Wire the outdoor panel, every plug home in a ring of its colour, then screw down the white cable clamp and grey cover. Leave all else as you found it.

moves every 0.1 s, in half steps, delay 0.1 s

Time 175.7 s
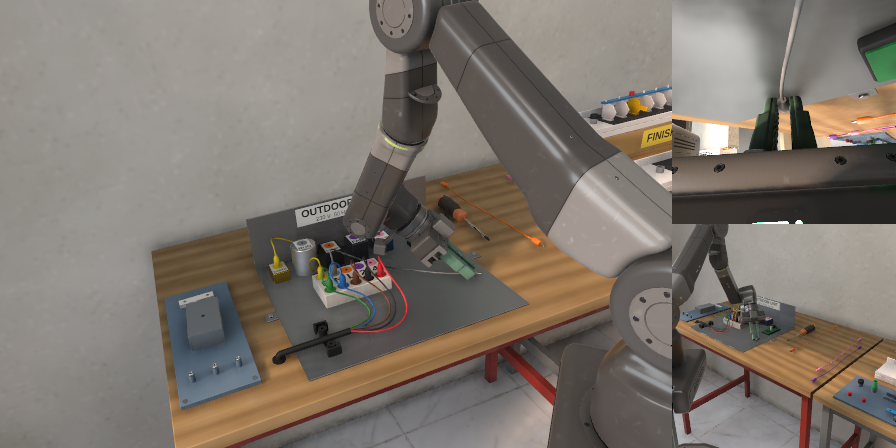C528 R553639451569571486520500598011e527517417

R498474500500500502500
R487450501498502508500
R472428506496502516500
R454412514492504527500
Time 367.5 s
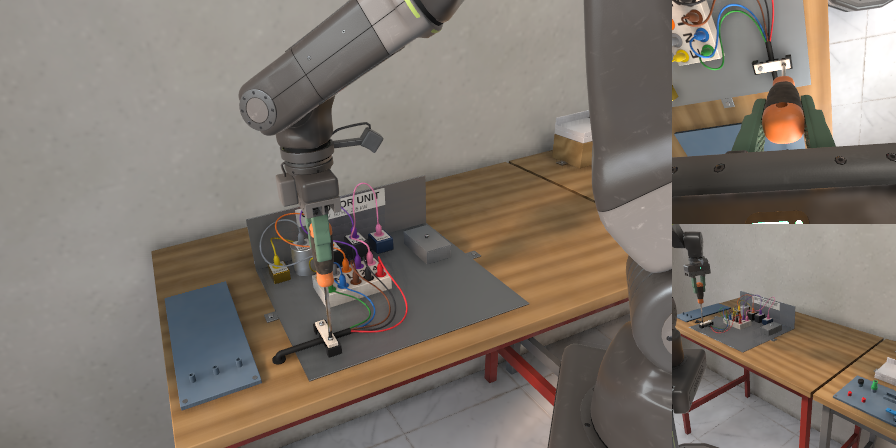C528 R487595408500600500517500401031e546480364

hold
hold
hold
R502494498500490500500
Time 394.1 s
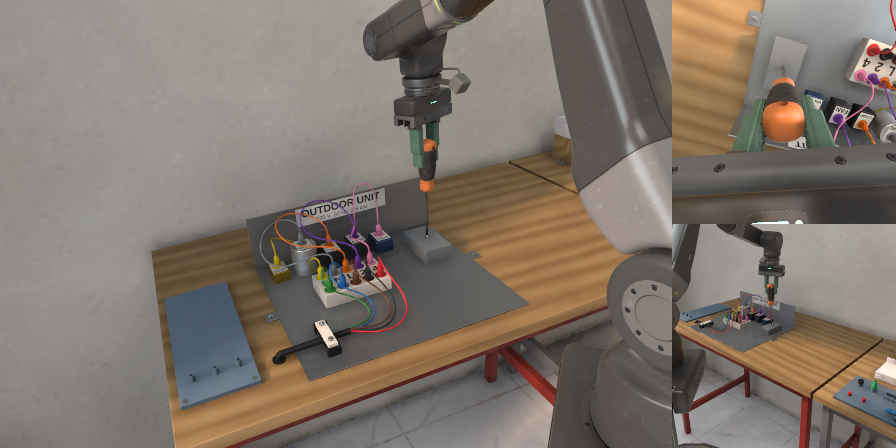C528 R536592478503600496426499432031e555490401

hold
R499496496498488500500
R499488496500470500500
R501486496500436500500
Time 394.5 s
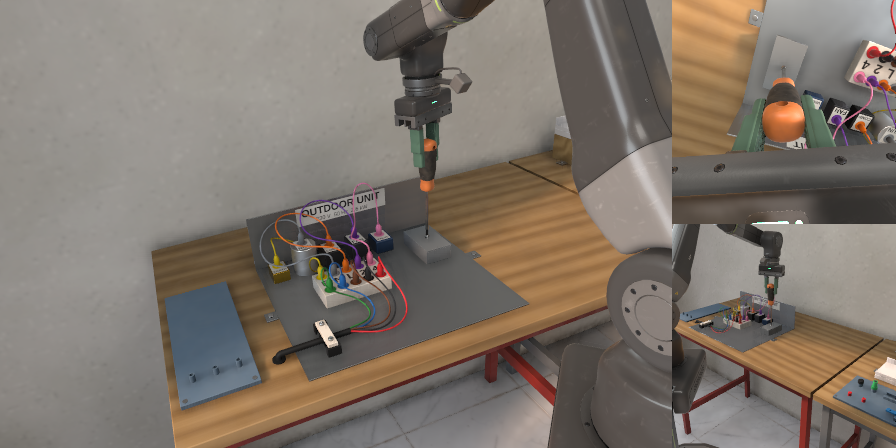C528 R536592478503600496430499428031e555490401

R502490498500406500500
R502496498500390500500
R500498498500386500500
R500498498500384500500
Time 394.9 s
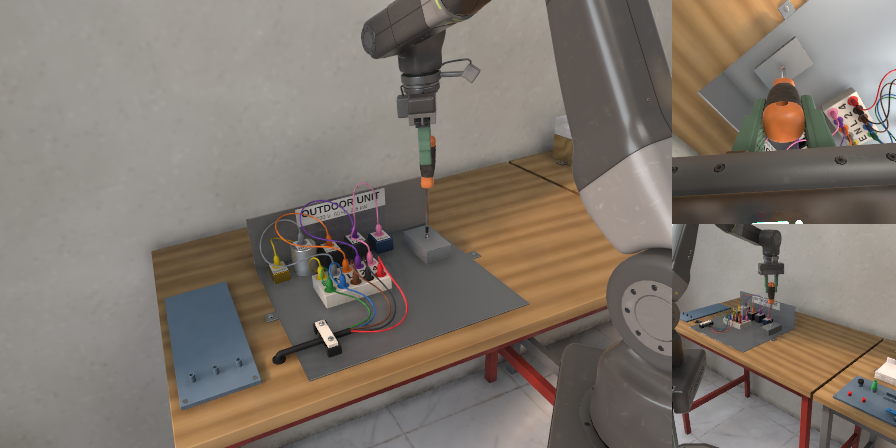C528 R536591478504600499492499400031e555489399

R500498498500384500500
R500498498500386500500
R500498498500386500500
R500498498500384500500
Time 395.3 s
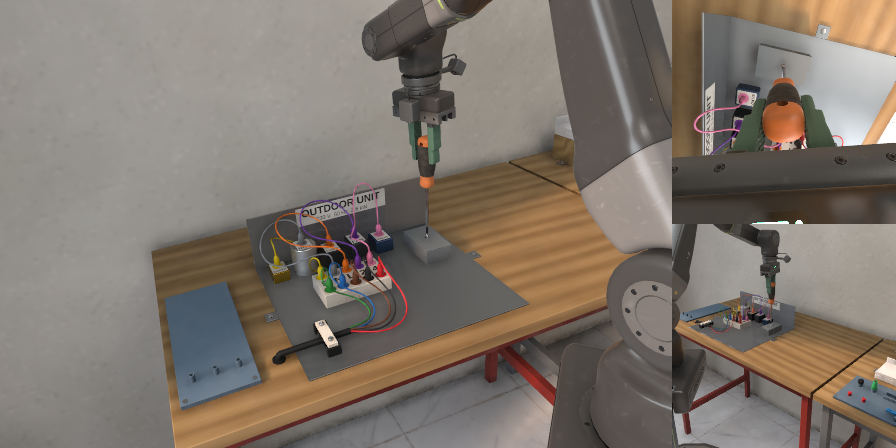C528 R536591478504600502570499429031e555489398

R500498498500384500500
R500498498500386500500
R500498498500386500500
R501496496500384500500
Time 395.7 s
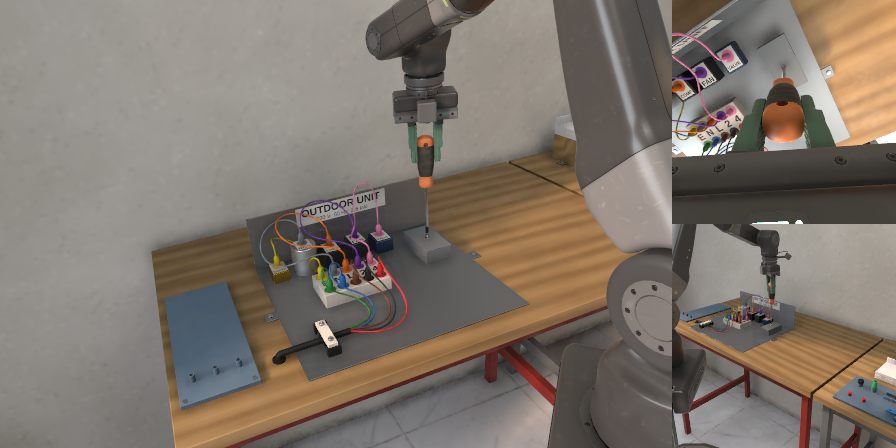C528 R536591478501600504600499506031e556488397

R501496496500384500500
R501498496502384500500
R498498498502386500500
R498498498500386500500
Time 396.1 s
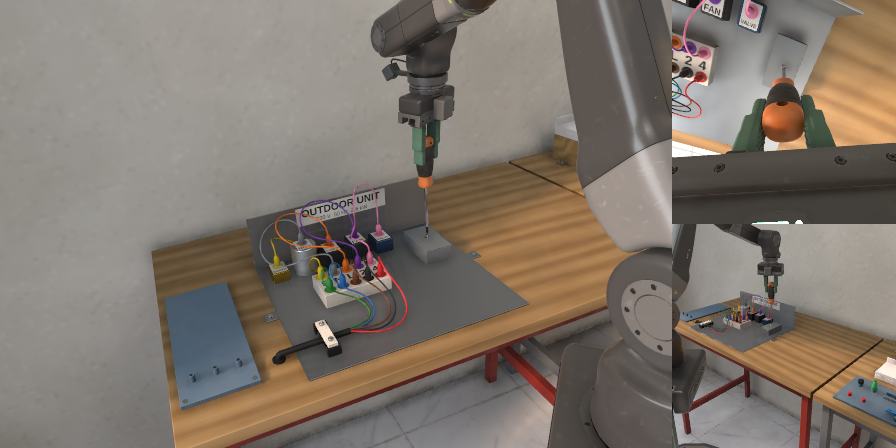C528 R536591478497600504561499579031e557488397

R500498498500384498500
R501498496500384500500
R501498496500384500500
R501498496500384500500
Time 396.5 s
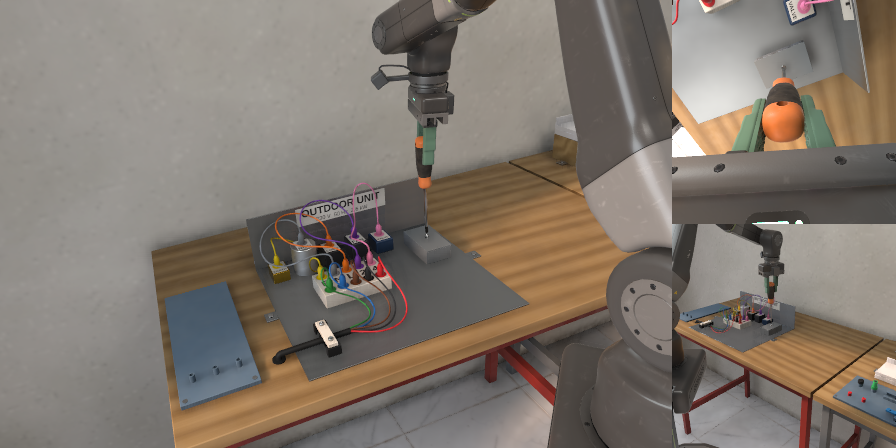C528 R536591478495600500481499598031e557488398

R500500498502392500500
R501506496502432500500
R501512496
R501510496
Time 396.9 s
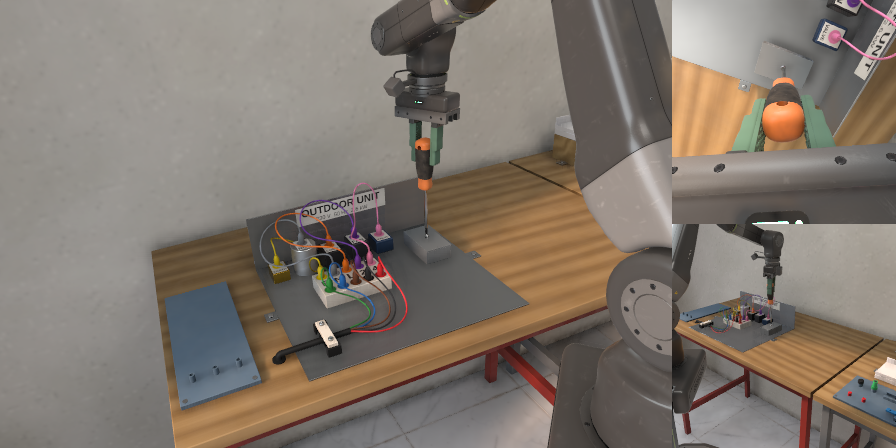C528 R536592478496600498427499568031e557489399

hold
R500502498
hold
R500502498500508500500
R500502498500548500500
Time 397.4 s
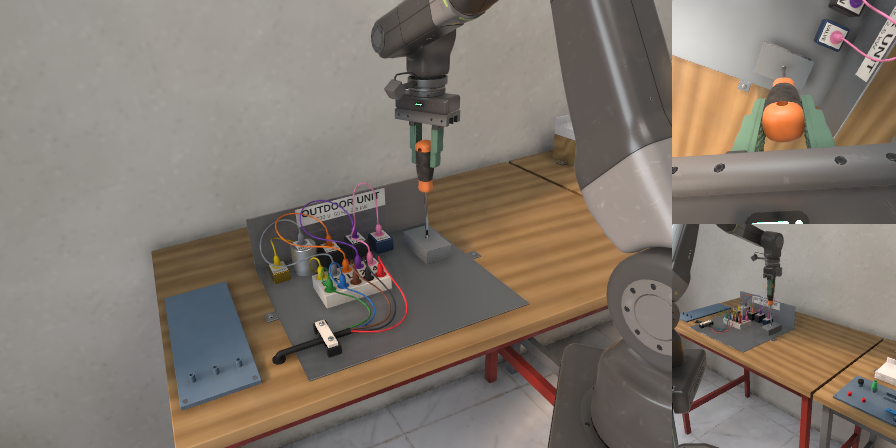C528 R536593478496600498427499568031e557489400

R500502498500592502500
R500502498500614502500
R500502498500620500500
R500502498500620500500
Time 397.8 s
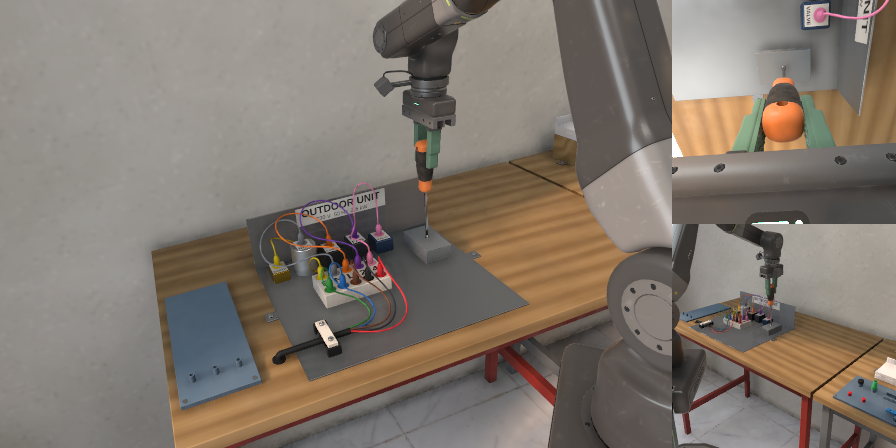C528 R536593478495600500473499596031e557489399

R500502498500620500500
R500502498500620500500
R500502498500620500500
R500502498500620500500
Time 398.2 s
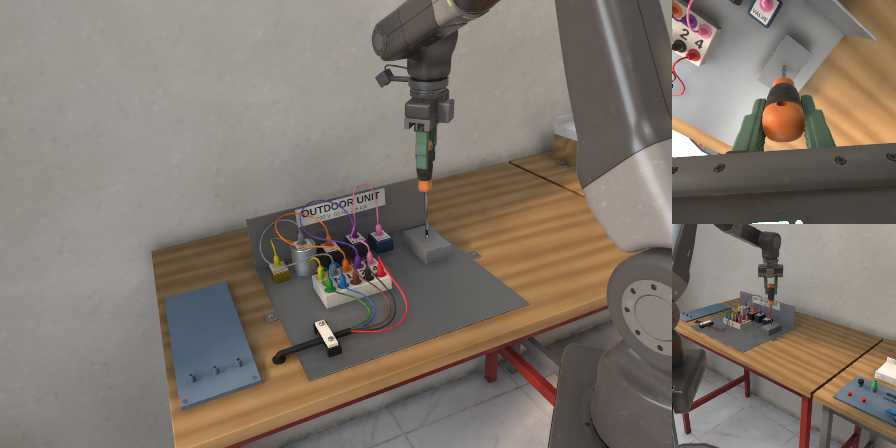C528 R536593478497600504557499582031e557488398

R500502498500620500500
R502502498500620500500
R503502497500620500500
R503502497500620500500
